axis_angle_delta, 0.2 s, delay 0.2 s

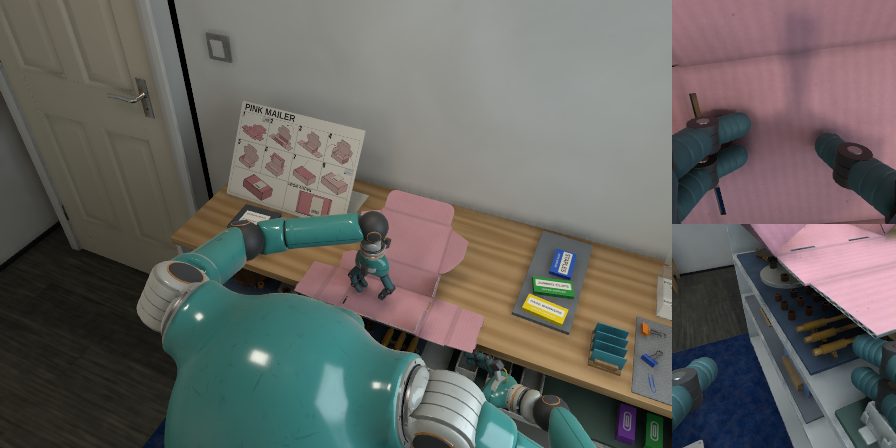R 359 -219 794, 34 86 -37, 93 -36 1, 87, tips 0 -52 146, 12 52 147, -12 52 147. L 477 48 839, 7 1 -100, -18 -98 -2, 42, tips 0 29 145, 12 -29 147, -12 -31 146. Base. Camera -424 -283 1890, 68 33 -65, 42 -91 -1

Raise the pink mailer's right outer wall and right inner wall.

right position: 0.6 0.1 2.7; rotation: -0.48 -0.68 0.56 14.4; gripper: 8.2; thumb: 0.0 0.3 0.0; index: 0.0 -0.5 0.0; middle: 0.0 -0.6 0.0
left position: -0.1 0.1 -1.1; rotation: 0.79 0.46 -0.40 0.3; gripper: 4.3; thumb: 0.0 0.2 0.1; index: 0.0 0.0 0.0; middle: 0.0 0.2 0.1
base: 0.0 0.0 0.0
